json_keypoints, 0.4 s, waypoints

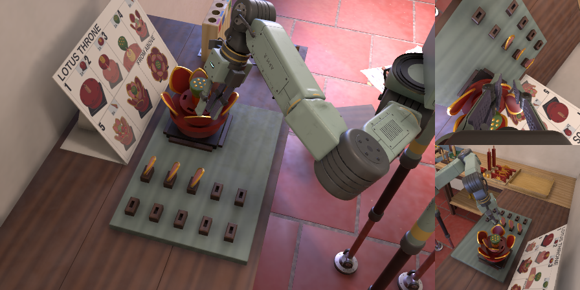R 667 98 204, 30 23 -93, 71 59 38, 22. Base. Camera 486 835 971, 13 -63 -76, -97 -26 5
{"arm": {"points": [631.2, 70.2, 315.5, 651.7, 85.8, 196.4, 681.9, 110.9, 212.5]}, "base": [0.0, 0.0, 0.000]}

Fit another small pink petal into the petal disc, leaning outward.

{"arm": {"points": [586.2, 182.8, 254.9, 613.4, 185.5, 136.2, 652.2, 189.8, 152.7]}, "base": [0.3, -0.1, 0.000]}
